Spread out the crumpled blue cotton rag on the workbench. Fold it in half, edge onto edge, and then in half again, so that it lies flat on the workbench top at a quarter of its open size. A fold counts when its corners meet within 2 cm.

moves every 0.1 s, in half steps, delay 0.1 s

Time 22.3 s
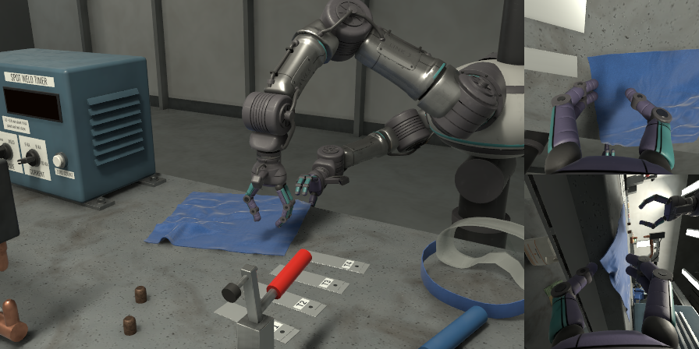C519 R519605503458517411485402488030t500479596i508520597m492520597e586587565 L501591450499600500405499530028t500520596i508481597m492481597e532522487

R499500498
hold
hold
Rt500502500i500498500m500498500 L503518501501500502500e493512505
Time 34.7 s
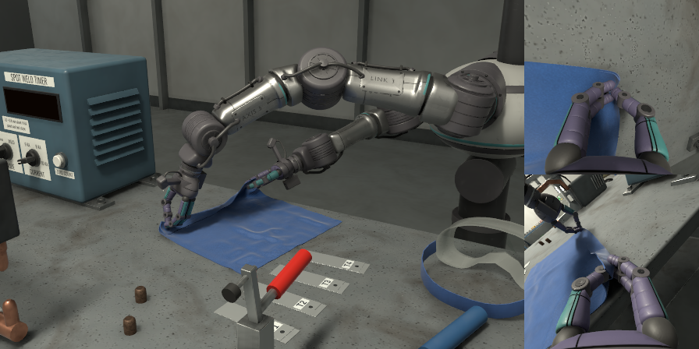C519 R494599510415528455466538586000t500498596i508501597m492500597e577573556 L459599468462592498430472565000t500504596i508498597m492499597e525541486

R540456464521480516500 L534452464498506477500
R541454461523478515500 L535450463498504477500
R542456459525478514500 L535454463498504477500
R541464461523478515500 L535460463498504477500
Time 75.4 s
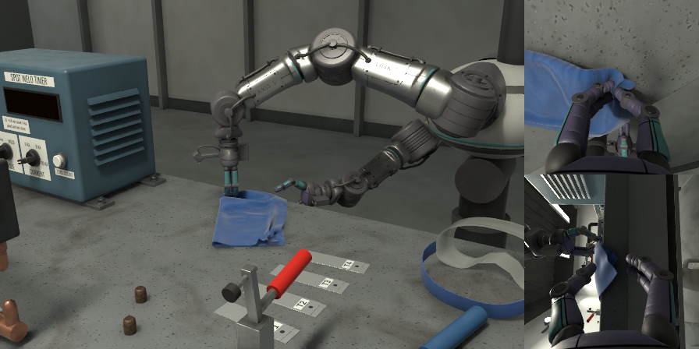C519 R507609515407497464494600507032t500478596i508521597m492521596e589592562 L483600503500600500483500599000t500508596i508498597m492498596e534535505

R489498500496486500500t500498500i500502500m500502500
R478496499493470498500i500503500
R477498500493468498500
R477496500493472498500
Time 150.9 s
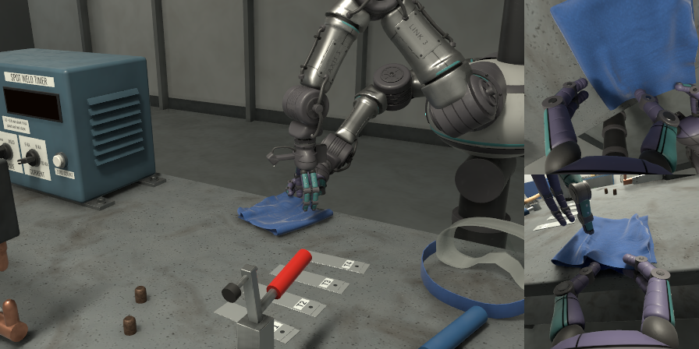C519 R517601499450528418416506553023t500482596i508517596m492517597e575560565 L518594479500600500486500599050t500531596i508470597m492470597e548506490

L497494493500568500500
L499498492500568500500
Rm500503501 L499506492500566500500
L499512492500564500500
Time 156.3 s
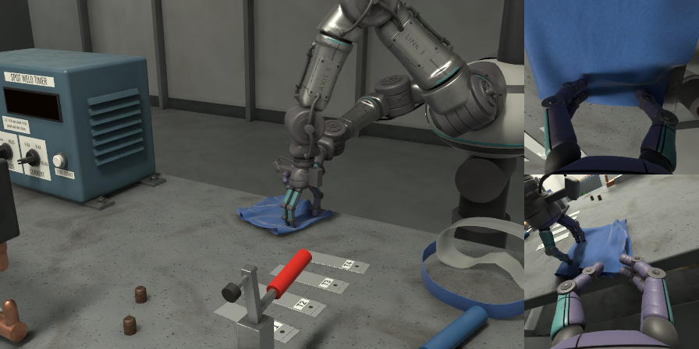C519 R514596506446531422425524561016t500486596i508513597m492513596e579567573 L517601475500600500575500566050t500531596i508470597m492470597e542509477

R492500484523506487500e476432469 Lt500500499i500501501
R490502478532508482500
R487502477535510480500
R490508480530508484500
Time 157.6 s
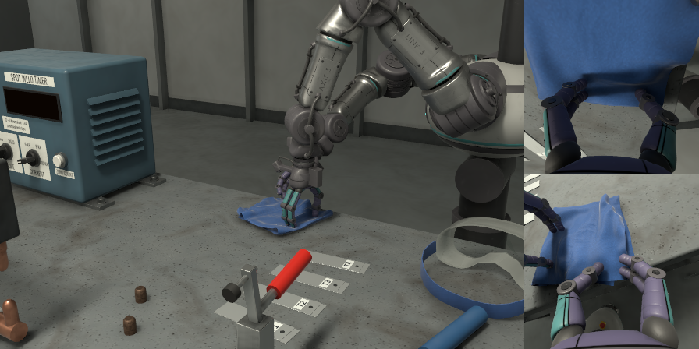C519 R511600501447561440434514573016t500486596i508513597m492513596e573551558 L517602475500600500575500566050t500531596i508470596m492470597e542509477

R500504500
R497504499
R495504498 L500502500
R492504496m500502501
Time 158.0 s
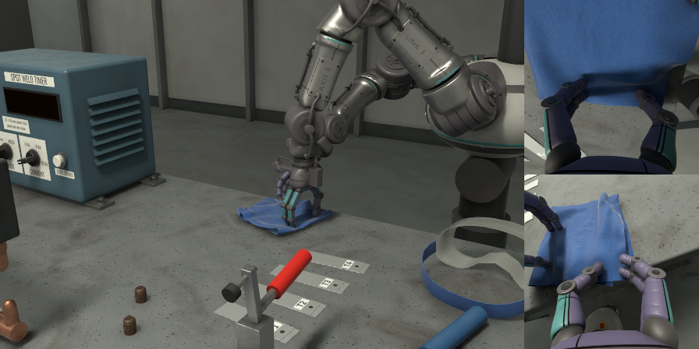C519 R511601501447560440434514573015t500486596i508513597m492511596e573553557 L517602475500600500575500566050t500531596i508470596m492470597e542509477

R490504495
R488502496m500504502
R486502497m500505502 Lm500500499
R488504496m500506502
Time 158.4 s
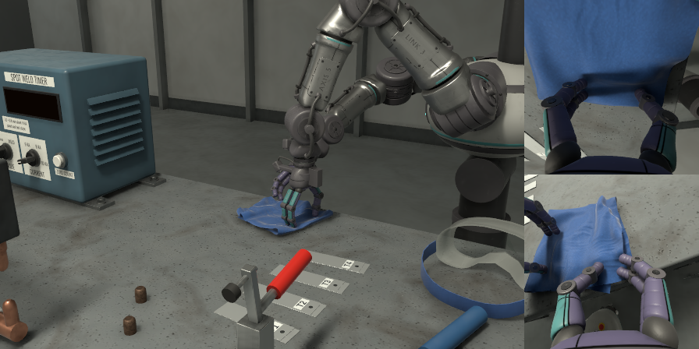C519 R509601500447560440433514573014t500486596i508513597m492510596e573555556 L517602475500600500575500566050t500531596i508470596m492470597e542509477

R490502497m500506502
R494502500m500507503
R496504501m500508503 Lm500500501
Li500500501
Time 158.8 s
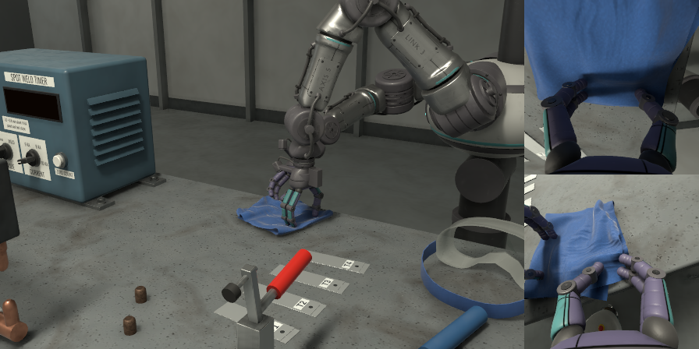C519 R507601499447560440433514573014t500486596i508513597m492510596e574561555 L517602475500600501575500566050t500531596i508470596m492470596e542509477

Rm500509503
Rm500510503e510542503 Lt500501499
R498500501500502500500m500511503e511554502
R493492505498510505500
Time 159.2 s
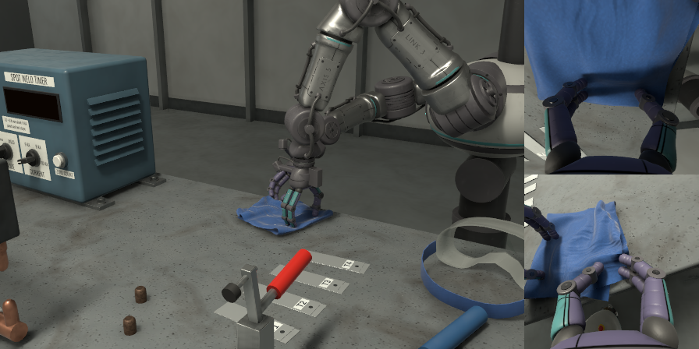C519 R507601499447560440434514574015t500486596i508513597m492512597e575567556 L517602475500600500575500566050t500531596i508470597m492470597e542509477

R490484502497516510500m500510502
R487486500496522512500m500503500
R489490500494524513500m500496499
R491492499492522514500m500493498 Lt500500501
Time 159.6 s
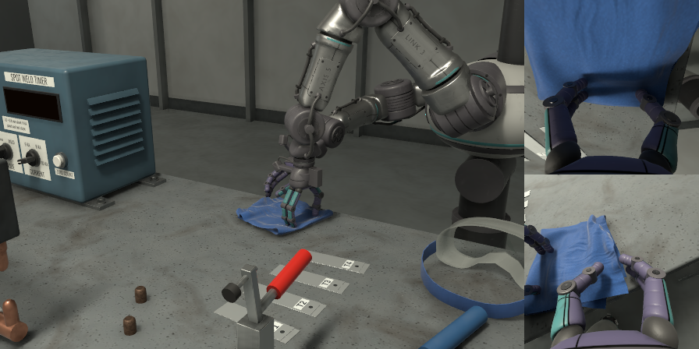C519 R505598500436555447443511581019t500486596i508513597m492520598e575566557 L517602475500600500575500566050t500532595i508470597m492470597e542509477

R491494499493518511500
Lt500499501i500500499
R497498499499504503500
hold
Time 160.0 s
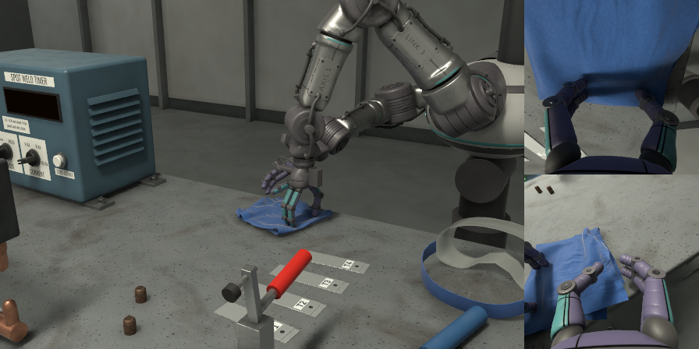C519 R503597500427549452451511586016t500486596i508513597m492514597e575568557 L517602475500600500575500566050t500531596i508470597m492470597e542509477

R500500500500500500500
hold
hold
R506506498 Li500500501
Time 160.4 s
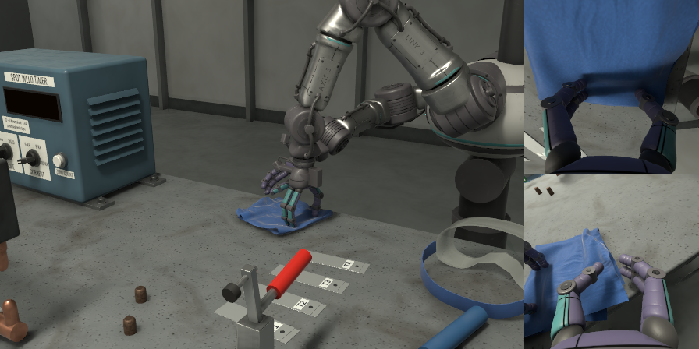C519 R503597500427548452451511586016t500486596i508513597m492514597e576568557 L517602475500600500575500566050t500531596i508470596m492470597e542509477

R513512495
R513512495
R507512497
R504508499
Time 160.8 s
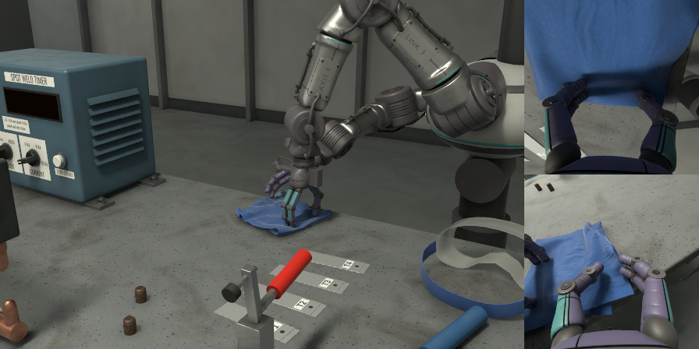C519 R505599499427548452451511586016t500486596i508513597m492514597e576570557 L517602475500600500575500566050t500531596i508470597m492470597e542509477

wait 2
Lt500500499
hold
R500502500
hold
R500502500 Li500500499
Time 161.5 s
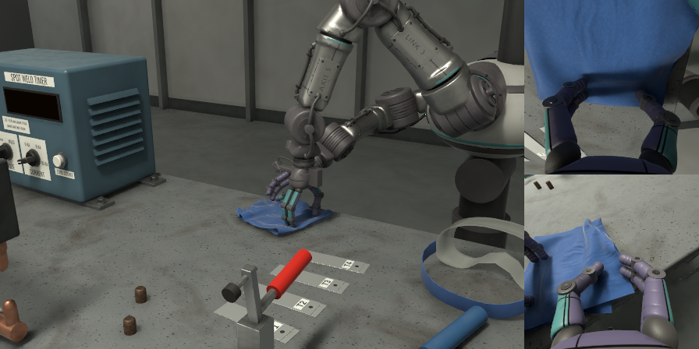C519 R505600499427548452451511586016t500486596i508513597m492514596e577571557 L517602475500600500575500566050t500531595i508470597m492470597e542509477

hold
R504500499 Lt500500501
R508500499
R512500498
R515502499m500500501 Li500500501
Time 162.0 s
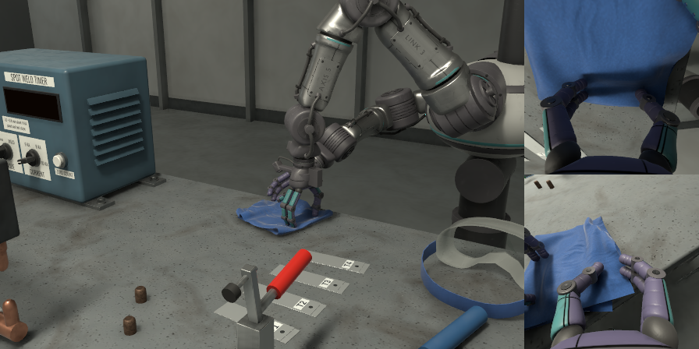C519 R506601499427548452451511586016t500486596i508513597m492513596e577572558 L517602475500600500575500566050t500531596i508470596m492470597e542509477

R516502498
R516500498
R516502496
R514502497
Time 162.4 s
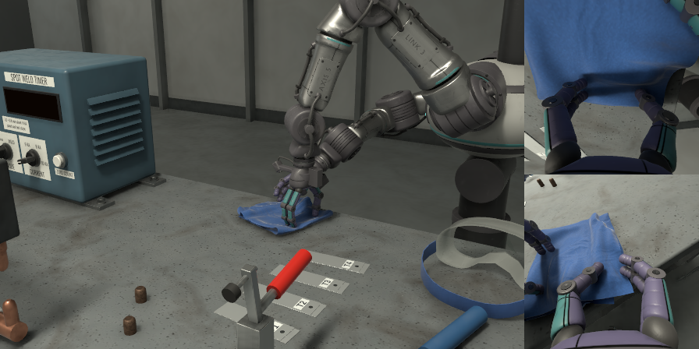C519 R509601498427548452451511586016t500486596i508513597m492514597e578574560 L517602475500600500575500566050t500531596i508470597m492470597e542509477

R512502498
R510502498
Rm500499499
hold
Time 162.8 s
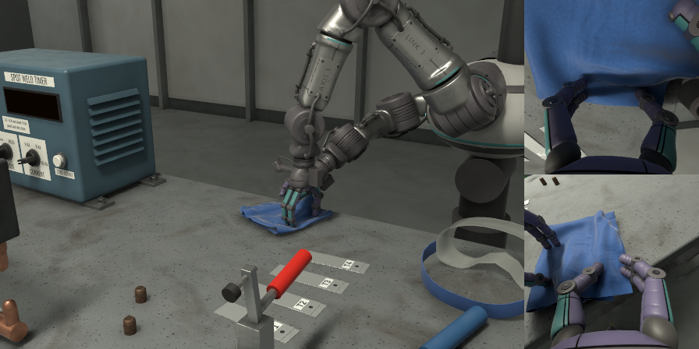C519 R512601498427548452451511586016t500486596i508513597m492514597e578575561 L517602475500600500575500566050t500531596i508470597m492470597e542509477

hold
hold
R503494501t500496500i500504500m500504500 L500478500t500497500i500503500m500503500
R503486503501498502500m500506500 L498458501500494500500t500494500i500507500m500507500
R504482505500496504500 L495458508500476500500t500491500i500510500m500510500
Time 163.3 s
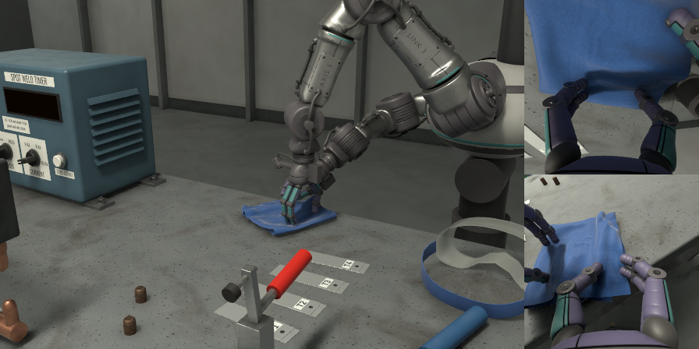C519 R512600498427548452451511586019t500484596i508515597m492514596e578575562 L517598475500600500575500566048t500530596i508471597m492471597e543508477

R507482506500496506500m500502500 L487468516500458500500t500490500i500511500m500512500
R511486511500492511500 L480476520500444500500t500489500i500511500m500512500
R515490518499488515500 L478482521500438500500t500496499i500503499m500503499
R518492521500486517500 L481486522500436500500t500491497i500508498m500507498
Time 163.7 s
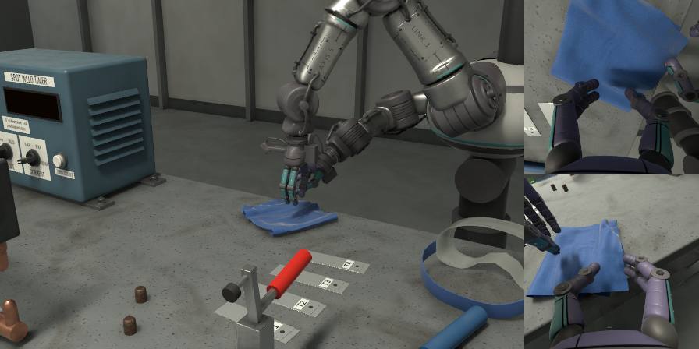C519 R514597500426543448446507584024t500482596i508517597m492518596e579574566 L513592479500600500548500587024t500518596i508483597m492484597e547505483

R520492518501484519500 L481488522500436500500t500498500i500503500m500502500
R520498518501484519500e522522530 L480494527500436500500t500498500i500501500m500501500
R518504521503484518500e526528529 L481500530500436500500t500494499i500504499m500505499
R517506522503482520500e525522527 L482504532500436500500t500499501i500500501m500501501
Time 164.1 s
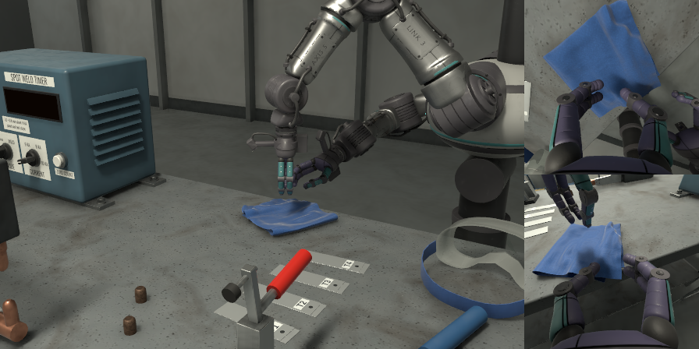C519 R518596504427533440436499577024t500482596i508517597m492517596e583578573 L509590484500600500502500600017t500515595i508486596m492486596e547507492

R517506522503482520500e522516526 L482506532500438500500t500497500i500503500m500502500
R515504518502486516500 L482506532500438500500t500502501i500499501m500498501
R511504513500490513500 L481506530500440500500
R509504512500490513500 L486504525500450500500
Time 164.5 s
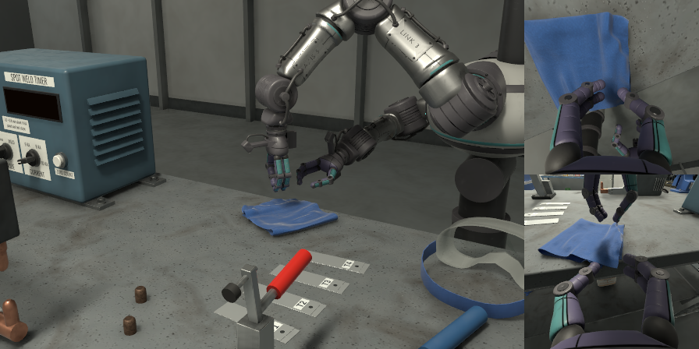C519 R522597508431524432428487568024t500482596i508517597m492517596e588581579 L504592492500600500451500587014t500513596i508488597m492487597e546514504

R508504510502490510500 L490504519500464500500
R505502507 L495502510500482500500t500501500
R503502501501498502500
R502500499
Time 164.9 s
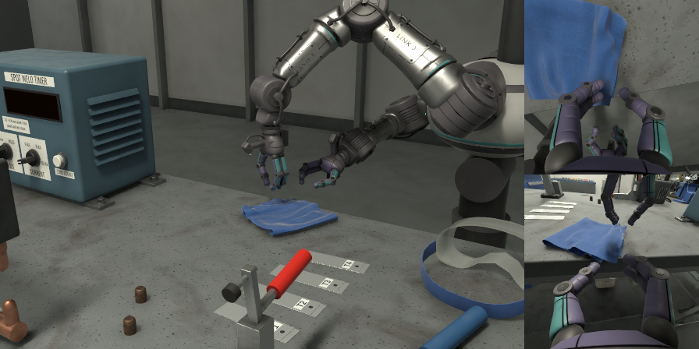C519 R523597510433522429426483565024t500482596i508517597m492517596e589581581 L503592495500600500437500578016t500514596i508487597m492487597e546516506

L501498497500500500500
L502502499
L507516508494500496500
L513528519490500491500
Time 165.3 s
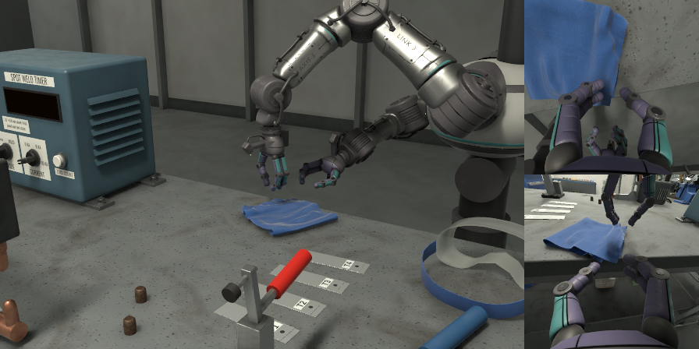C519 R523597510433521429425483564024t500482596i508517597m492517596e589581581 L503593495500600499437501578016t500514596i508487597m492487597e546516506

L511532519490500491500
L509532512493500494500
L507528506497500497500
L503522503497500499500
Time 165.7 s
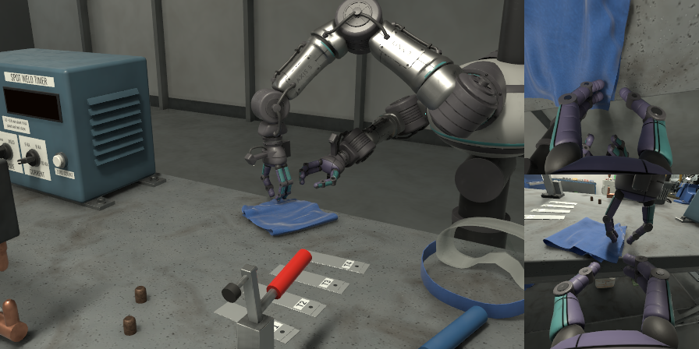C519 R523597510433522429425483564024t500482596i508517597m492517596e589581581 L506600498506600493437509577016t500514596i508487597m492487597e545521511

L501512502
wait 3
L502504499m500501500
hold
hold
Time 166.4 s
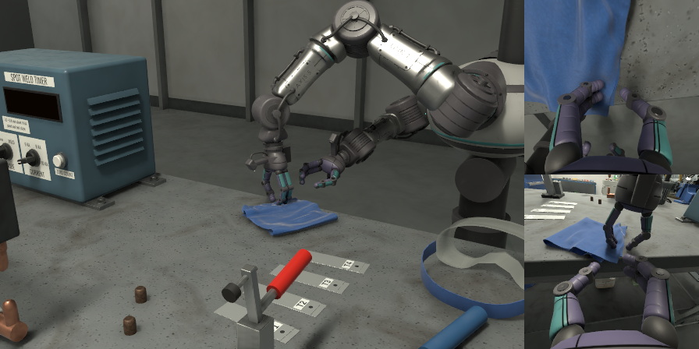C519 R523597510433521429425483565024t500482596i508517597m492517596e589581581 L506602498506599492437510577016t500514596i508487597m492487597e544523512

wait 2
L500504500t500497500i500503500m500503500
Lt500496500i500505500m500505500
Lt500496500
L502504499t500496500i500505500m500505500
Lt500496500i500504500m500505500
Lt500496500i500505500m500505500
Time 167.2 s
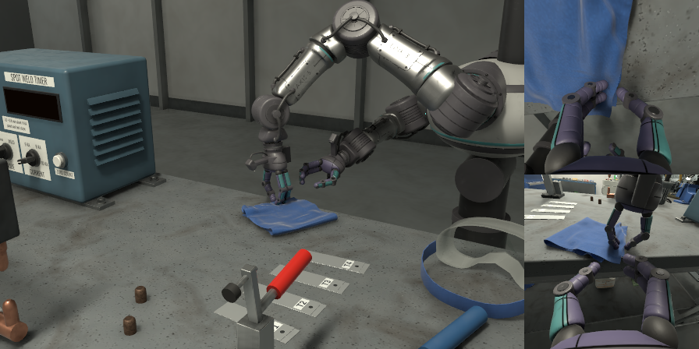C519 R523597510433521429425483564024t500482596i508517597m492517596e589581581 L506602498506599492437510577007t500510596i508492597m492491597e544523512

Lt500496500i500505500m500505500
Lt500496500i500505500m500505500
Lt500495500i500506500m500505500
Lt500494500i500507500m500506500
